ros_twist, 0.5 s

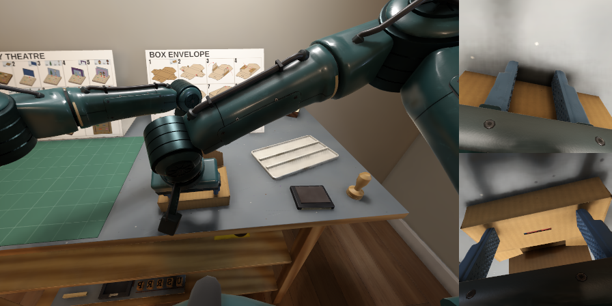R 395 44 49, 42 1 -91, -2 100 0, 90. L 541 49 13, 5 0 -100, 1 -100 0, 40. Base. Head -6 38. Camera 114 -9 373, 78 -8 -62, -10 -99 0

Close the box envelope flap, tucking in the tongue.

right_twist: {linear: {x: 0.000, y: 0.000, z: 0.000}, angular: {x: 0.00, y: 0.00, z: 0.00}}
right_gripper: {position: 0.090}
left_twist: {linear: {x: -0.009, y: -0.006, z: 0.012}, angular: {x: 0.00, y: 0.00, z: 0.00}}
left_gripper: {position: 0.040}
cmd_vel: {linear: {x: 0.000, y: 0.000}, angular: {z: 0.000}}
head: {pan: 0.00, tilt: 0.00}
